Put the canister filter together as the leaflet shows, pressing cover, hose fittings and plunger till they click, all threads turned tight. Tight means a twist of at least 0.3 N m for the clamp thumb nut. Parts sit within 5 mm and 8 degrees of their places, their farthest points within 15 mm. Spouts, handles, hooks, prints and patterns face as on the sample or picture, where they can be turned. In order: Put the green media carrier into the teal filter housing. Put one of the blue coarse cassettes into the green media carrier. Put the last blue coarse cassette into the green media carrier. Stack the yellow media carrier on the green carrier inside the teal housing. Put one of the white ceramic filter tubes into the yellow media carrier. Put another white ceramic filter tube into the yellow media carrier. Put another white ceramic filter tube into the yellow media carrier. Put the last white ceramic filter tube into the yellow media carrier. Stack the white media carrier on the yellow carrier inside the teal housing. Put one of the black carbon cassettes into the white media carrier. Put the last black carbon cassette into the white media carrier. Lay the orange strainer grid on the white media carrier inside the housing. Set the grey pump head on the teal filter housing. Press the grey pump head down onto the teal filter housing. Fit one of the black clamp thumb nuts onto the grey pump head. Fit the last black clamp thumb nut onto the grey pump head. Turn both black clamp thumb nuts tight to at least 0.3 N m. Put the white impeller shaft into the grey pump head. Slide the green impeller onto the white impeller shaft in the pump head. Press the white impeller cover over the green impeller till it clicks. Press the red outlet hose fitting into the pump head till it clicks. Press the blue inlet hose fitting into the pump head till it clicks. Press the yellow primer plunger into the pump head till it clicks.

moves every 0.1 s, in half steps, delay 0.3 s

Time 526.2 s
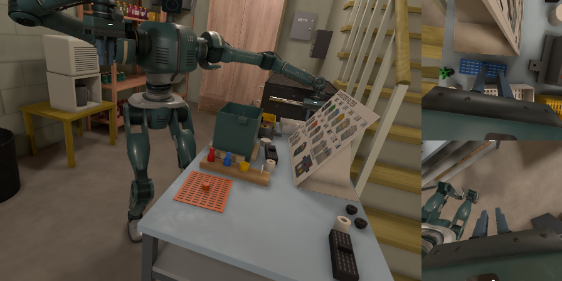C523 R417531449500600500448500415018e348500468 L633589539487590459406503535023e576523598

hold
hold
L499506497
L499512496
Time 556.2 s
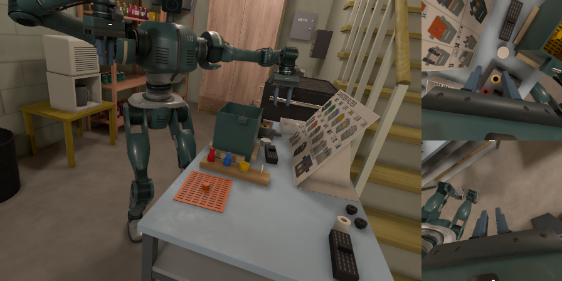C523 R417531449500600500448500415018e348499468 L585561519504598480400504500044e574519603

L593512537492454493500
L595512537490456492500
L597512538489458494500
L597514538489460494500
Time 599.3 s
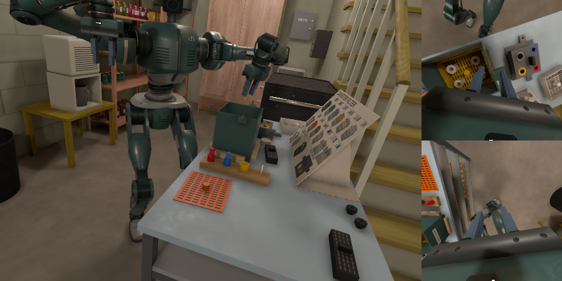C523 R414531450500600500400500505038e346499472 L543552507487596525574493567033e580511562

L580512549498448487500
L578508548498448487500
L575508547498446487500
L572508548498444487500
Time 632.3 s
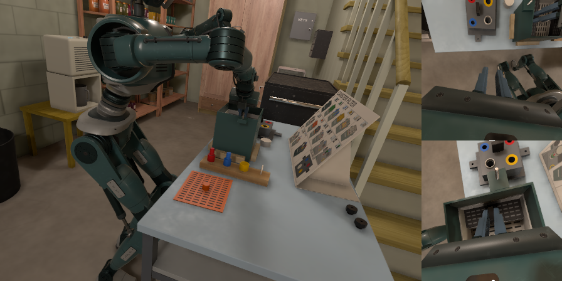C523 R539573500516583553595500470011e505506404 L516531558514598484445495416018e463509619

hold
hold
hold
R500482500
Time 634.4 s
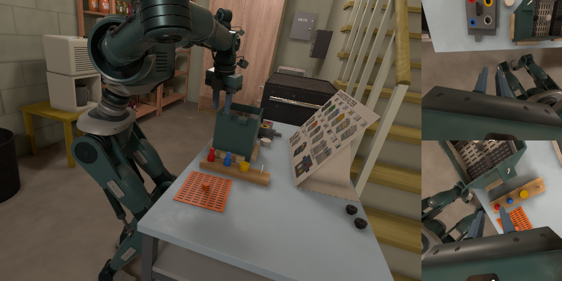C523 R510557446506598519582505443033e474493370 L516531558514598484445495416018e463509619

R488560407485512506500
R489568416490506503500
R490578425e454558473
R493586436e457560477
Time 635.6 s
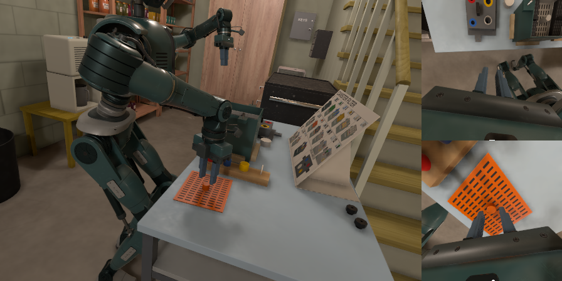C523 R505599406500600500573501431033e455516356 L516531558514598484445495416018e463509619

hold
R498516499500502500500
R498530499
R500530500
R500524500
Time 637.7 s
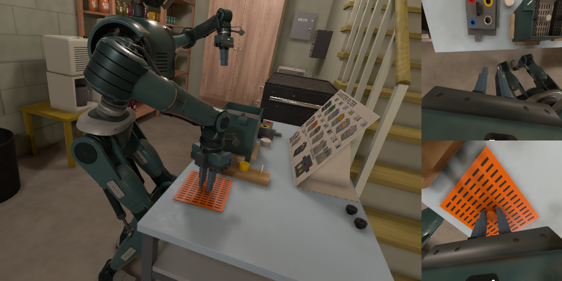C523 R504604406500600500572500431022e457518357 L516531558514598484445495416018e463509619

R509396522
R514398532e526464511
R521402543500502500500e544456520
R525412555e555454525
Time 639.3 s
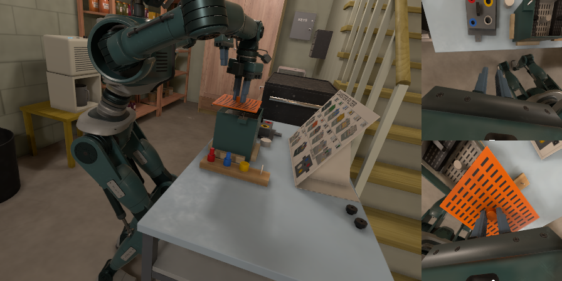C523 R526547456500600499569500427022e492490389 L516531558514598484446495416018e463509619

R522540582
R515542550
R507536522
R502520505
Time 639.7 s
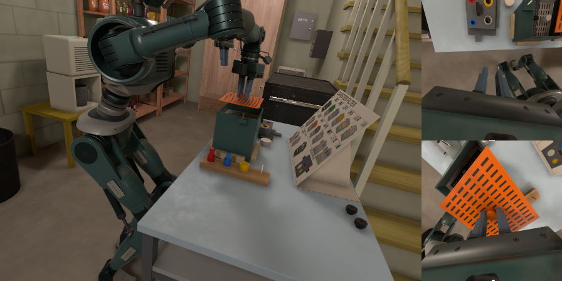C523 R532551479500600500568500426022e503490410 L516531558514598484445495416018e463509619

R501506498
R501500498
hold
R501500498
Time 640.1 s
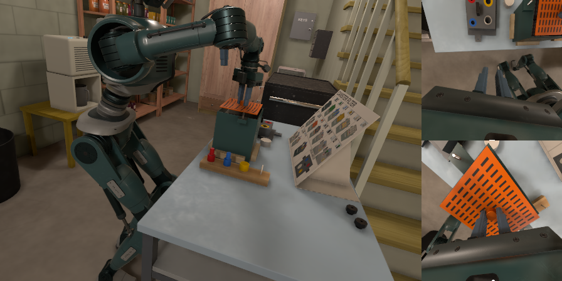C523 R534558486500600500567500426022e506494417 L516531558514598484445495416018e463509619

R501508498
R500518500
R500522500
R500522500498500499500
R500528500
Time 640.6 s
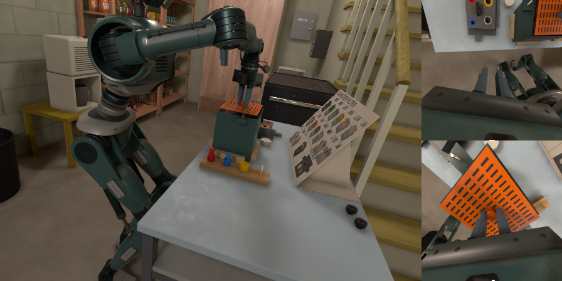C523 R534559486500600500568500426022e506495416 L516531558514598484445495416018e463509619

R500532500
R500528500
R498520499
R499510502
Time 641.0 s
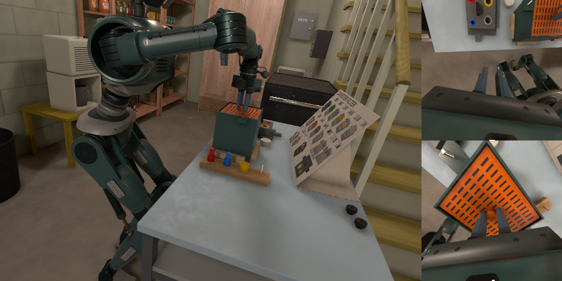C523 R534565486500600499568499426022e507497417 L516531558514598484445495416018e463509619

R500502500
hold
hold
R500502500500500500510
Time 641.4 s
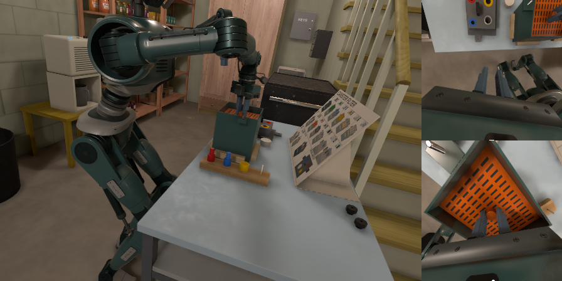C523 R534570486500600499568499426022e508500417 L516531558514598484445495416018e463509619

R500502500500500500507
hold
hold
hold
hold
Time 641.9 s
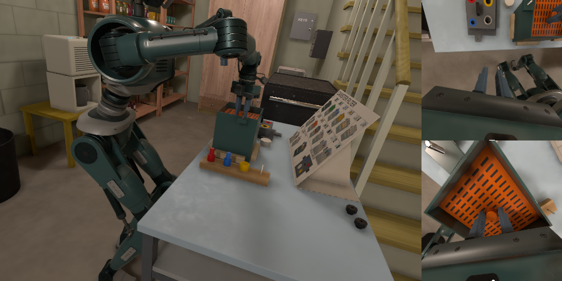C523 R534570486500600500567500426029e508500417 L516531558514598484445495416018e463509619

R500480500 L516514497500500500507
R499460497 L534528495
R493456478 L551548492501498503500
R482460454500502500500e480470455 L565562489503496503500
R475460432500506500500e470468433 L572570487503494503500
R468460415500512500500e462474419 L574572490505492504500
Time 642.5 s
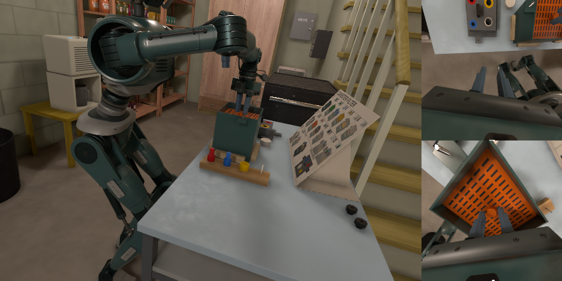C523 R534566486500600500568500426029e507498417 L519534558514598484445494416025e465510618

R464460409499514502500e454478412 L573572491506490506500
R464460407499516502500 L572572489507488509500
R464462407500520500500 L574572490508486507500
R464462407499522502500 L572572489508486507500
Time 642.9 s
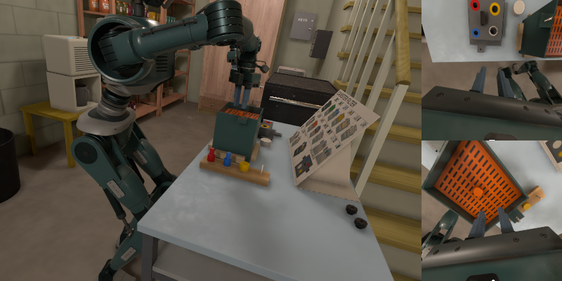C523 R529557472501600500564499423029e501492403 L534548556511599488449495414025e475511614

R464462407499524502500 L572572487508488507500
R463466405499526502500 L573570485508490507500
R463466405499526502500 L569566484507490505500
R463464405498524499500e418510438 L565560482505492504500
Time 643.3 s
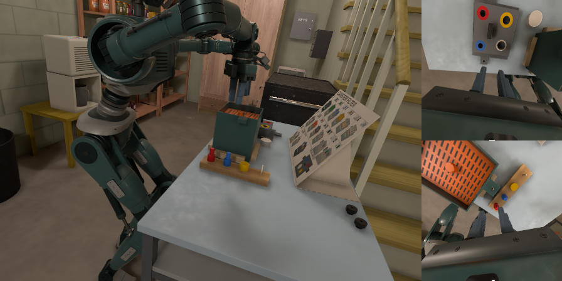C523 R521548451500600500552500415029e488489384 L550564553505600494458497409025e489514605

R464464407498522499500e417512446 L551546488504494501500
R464466407499518502500 L532530492
R466468410499516502500 L516514497
R468470417499512502500 L505502498500500500500
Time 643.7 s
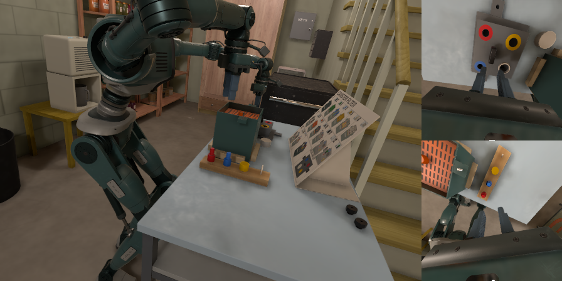C523 R513540431501600500535500406029e471491368 L565579550500600499465499406025e502519591

R476476436499508502500
R485484457497506501500
R493492478
R498498493
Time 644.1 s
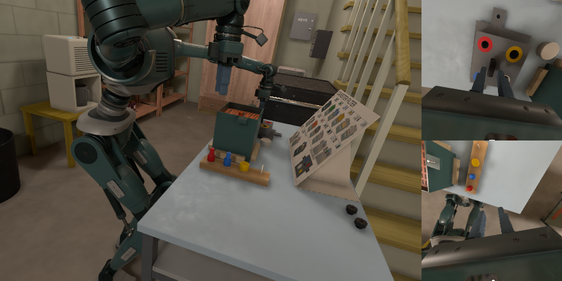C523 R505533412500600500524500403029e455498359 L569583548500600500466500406025e505521587

hold
hold
L502512501
L502526501
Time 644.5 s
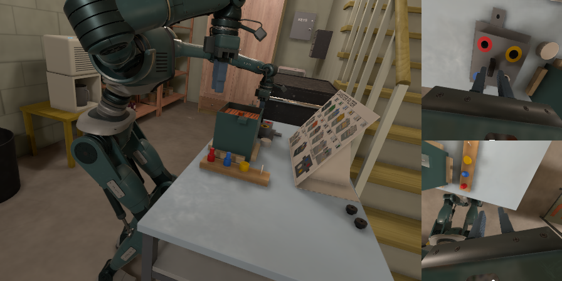C523 R503531406500600499521499402029e451500357 L569583548500600500466500406025e505521587

L500532500
L500530500
L500526500
L500520500
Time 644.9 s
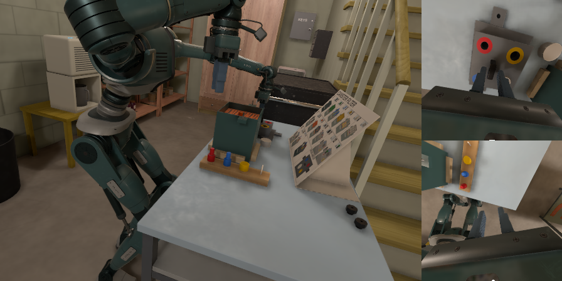C523 R503531406500600499521499402029e451500358 L570586548500600500466500406025e505522586

L500510500
L500502500
hold
L500500500502500501475
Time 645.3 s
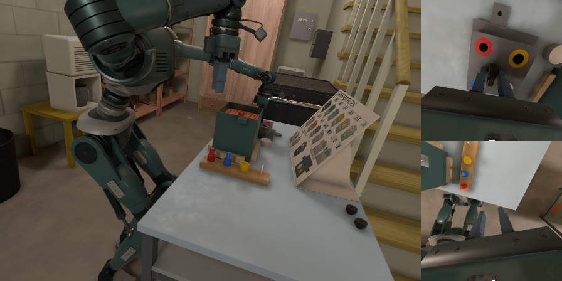C523 R503531406500600499521499402029e451500357 L570591549500600500466500406025e505525586

Le501492498
hold
hold
hold
hold
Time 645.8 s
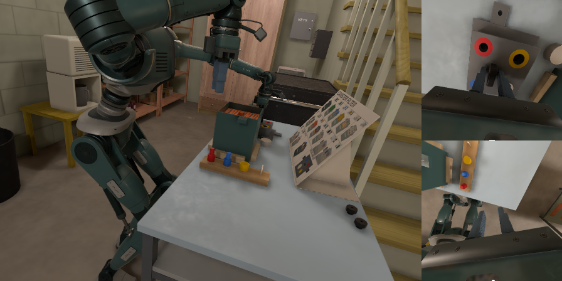C523 R503531406500600499521499402029e451500358 L570591549500600501466501406025e505524586

hold
hold
hold
hold
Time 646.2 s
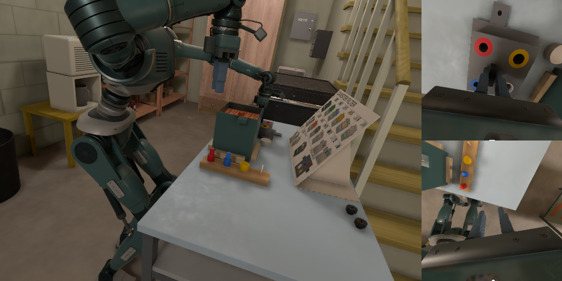C523 R503531406500600499521499402029e451500358 L570591549500600501465501406014e505524586

L500482500
L500462500
L503426499
L500398494497502497500
L499380491497510497500
L494380492498518499500
L493382485498528499500
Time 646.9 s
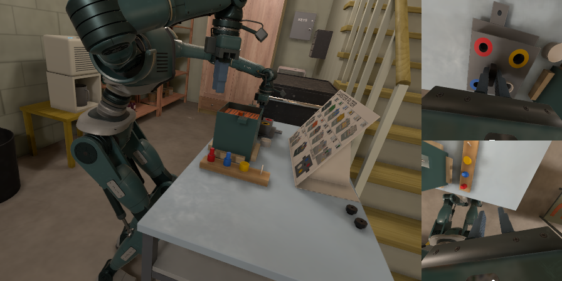C523 R503532406500600499521499402029e451500358 L570588549499600502466501406014e505521586

L488388479500534500500
L485392469500540500500
L482402462498546499500
L477414452498550499500
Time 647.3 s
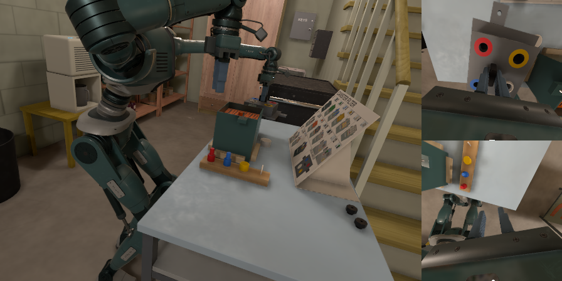C523 R503531406500600499521499402029e451500358 L568562547500600501454501411014e505512587

L469428443498552499500
L465446431500554500500
L460466425500554500500e510480472
L460480420499554502500e511486470
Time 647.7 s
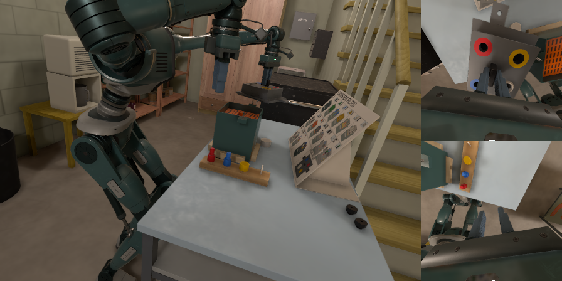C523 R503531406500600499521499402029e451500358 L565542539500600501426501432014e505503583

L458490420499552502500e514494467
L459496416500552500500e515496463
L458500413500550500500e514494458
L458500409499546502500e515496450
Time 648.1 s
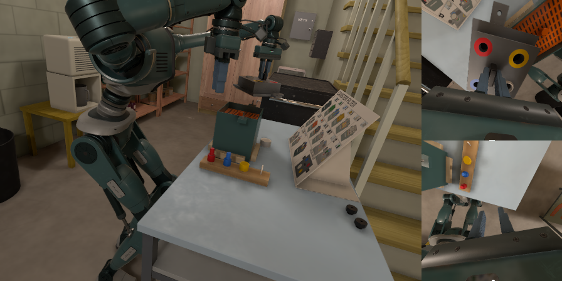C523 R503531406500600499521499402029e451500358 L556535523501600501405501469014e507499577

L458500409499540502500e518502443
L457502411499536502500e517502440
L461502419500530500500e511496443
L469498436500520500500e508496454
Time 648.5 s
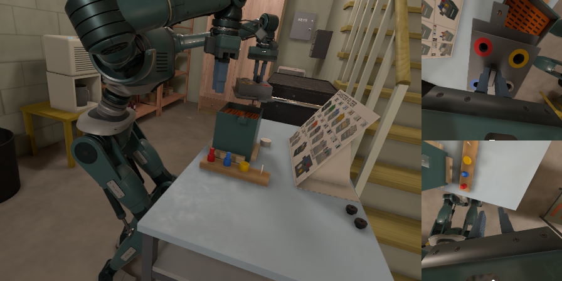C523 R503532406500600499521499402029e451500358 L548537504502600501400501506014e511499568

L480496459500510500500e503492467
L489494482501504503500
hold
L500490500500500500500
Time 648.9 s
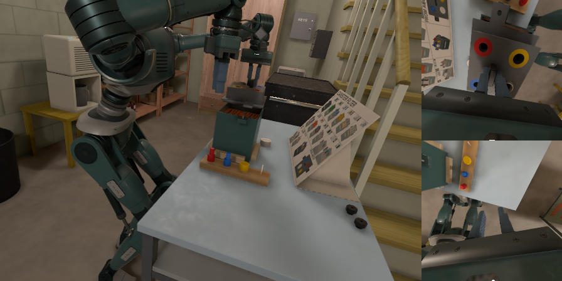C523 R503531406500600499521499402029e451500358 L539539487502600501404502529014e514500556

hold
L497494501
L497502501501500503500
L497510501
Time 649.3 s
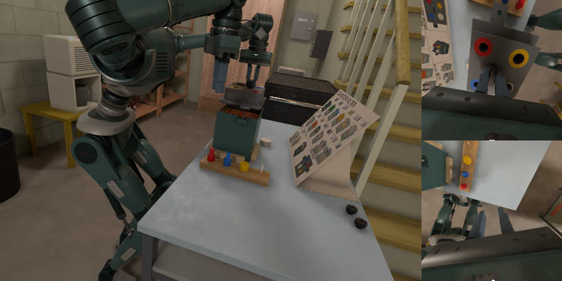C523 R503531406500600499521499402029e451500358 L538539484502600501405501531014e514499554

L497512501
L497512501
L497514501
L497514501
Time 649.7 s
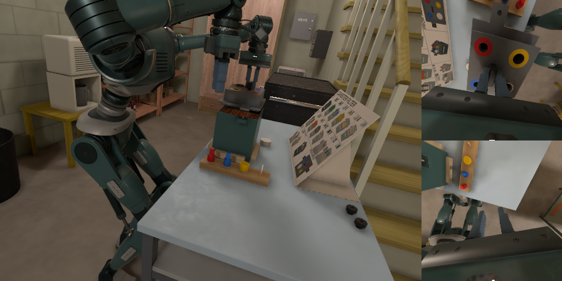C523 R503531406500600499521499402029e451500358 L538541484501600501405501531014e514500554

L499518502
L500520500
L499528502
L502520505499498502500
